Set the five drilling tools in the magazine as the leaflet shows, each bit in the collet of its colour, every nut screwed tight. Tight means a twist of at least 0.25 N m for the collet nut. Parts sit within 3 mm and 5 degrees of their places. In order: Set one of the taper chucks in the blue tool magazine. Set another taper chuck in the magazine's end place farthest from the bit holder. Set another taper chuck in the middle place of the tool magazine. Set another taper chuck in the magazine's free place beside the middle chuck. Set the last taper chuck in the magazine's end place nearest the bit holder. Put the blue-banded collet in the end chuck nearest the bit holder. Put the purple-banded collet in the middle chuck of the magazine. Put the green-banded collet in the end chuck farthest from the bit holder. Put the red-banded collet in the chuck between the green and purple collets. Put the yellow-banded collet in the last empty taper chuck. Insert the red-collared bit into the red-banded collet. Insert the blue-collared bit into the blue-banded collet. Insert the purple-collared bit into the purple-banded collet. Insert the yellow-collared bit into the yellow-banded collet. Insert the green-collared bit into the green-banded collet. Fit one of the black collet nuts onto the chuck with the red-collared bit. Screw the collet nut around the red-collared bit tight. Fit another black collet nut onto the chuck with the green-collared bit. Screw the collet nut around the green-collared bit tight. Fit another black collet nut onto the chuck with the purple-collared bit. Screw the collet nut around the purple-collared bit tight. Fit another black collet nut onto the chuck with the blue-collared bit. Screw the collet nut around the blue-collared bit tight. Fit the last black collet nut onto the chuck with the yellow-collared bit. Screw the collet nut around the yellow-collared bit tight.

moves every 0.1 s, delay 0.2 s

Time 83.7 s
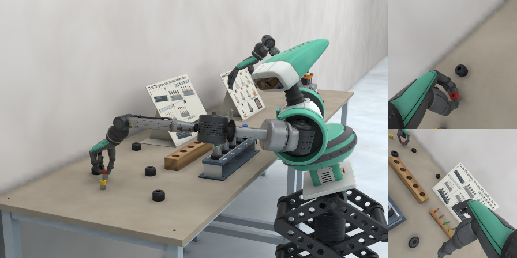C514 R559603864500600500401500511096t515488623i521606624m504606625r487607622l472604602e633621872 L423657733500600499587499450013t515469624i524441625m506440625r490460563l479460557e517608682

L549484514500519500500t501487497i499508498m500506498r500500497l500500498e513490467
L551484515500519500500t501485496i499509497m500507497l500499498e513491471
L552485515500519499500r500499497l500499498e513493475
L552486516501519499500i498508497l500499498e512494479
L552485516501520499500l500499498
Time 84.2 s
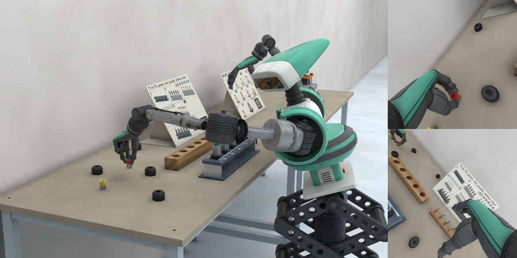C514 R559603864500600500401500511096t515488623i521606624m504606625r487607622l472604602e633621872 L447649740499600499565500424012t515468624i525443626m506440625r490460559l479460554e523603665

L553484515500520499500
L552485515500519499500r500499499
L552485516500519499500
L552485516500520499500e504496495
L552485516500520499500e504494496
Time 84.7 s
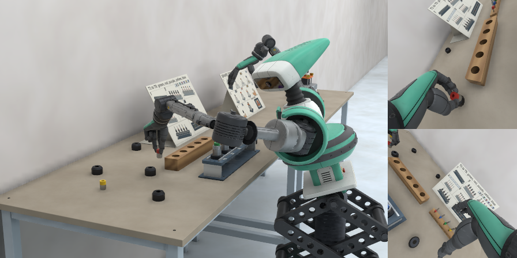C514 R559603864500600500401500511096t515488623i521606624m504606625r487607622l472604602e634621872 L474642747498600500535500406012t515469624i524443625m506440625r490458557l478458551e529602655

L552485515500519499500e503495498
L552484516501519499500e501496501
L553485516501519499500e500495503
L552485516500519499500e498495505
L552485516500520499500e496494509
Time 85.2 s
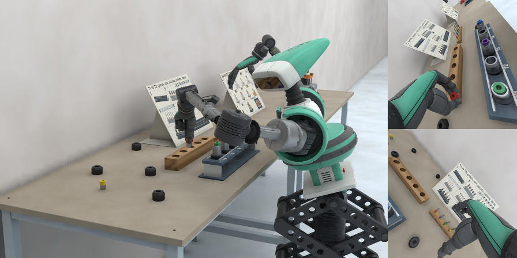C514 R559603864500600500401500511096t515488623i521606624m504606625r487607622l472604602e634621872 L502634755498600500501500400012t514469624i524443625m506440625r490458556l478458551e531599653

L551485515500520499500e495493512
L548487514500519499500e494493514
L537496511500519499500e492498515
L525502508501518499500
L513504504500511499500
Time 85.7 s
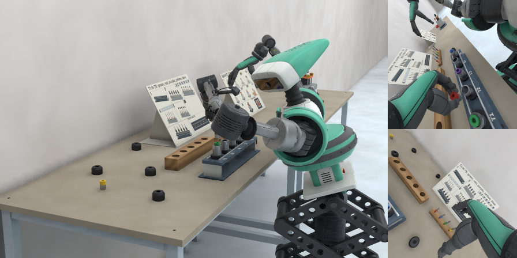C514 R559603864500600500401500511096t515488623i521606624m504606625r487607622l472604602e633621872 L529628762499600500466499406012t514469624i524443625m506440625r490458556l478458551e530596658

L504502501500504499500
hold
hold
hold
L501501500501500499500
